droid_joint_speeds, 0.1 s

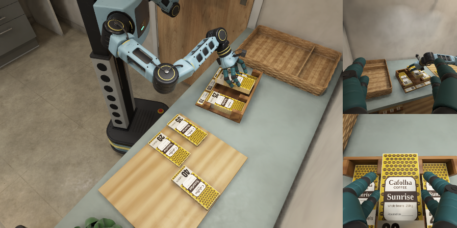R joints 71 32 -73 99 -143 91 -13, 598 -140 933, 59 -18 -79, -29 -96 0, 79, tips 19 -48 131, 19 48 131, -19 45 132, -19 -42 131. L joints 18 32 53 143 -80 91 -88, 355 274 1227, 75 -66 -7, -65 -76 5, 112, tips 19 66 131, 19 -66 131, -19 -66 131, -19 66 131. Torso joints 656. Base. Camera 471 -986 1687, -13 60 -79, 98 22 0

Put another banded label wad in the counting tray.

[-0.08, -0.01, -0.06, -0.06, -0.09, -0.11, 0.04, 0.30, 0.000, 0.000, 0.000, 0.000, 0.000, 0.000, 0.000, 0.000, 0.000, 0.000, 0.000, 0.000, 0.00, 0.00, 0.00, 0.00, 0.00, 0.00, 0.00, 0.00, 0.000, 0.000, 0.000, 0.000, 0.000, 0.000, 0.000, 0.000, 0.000, 0.000, 0.000, 0.000, 0.000, 0.000, 0.000, 0.00]
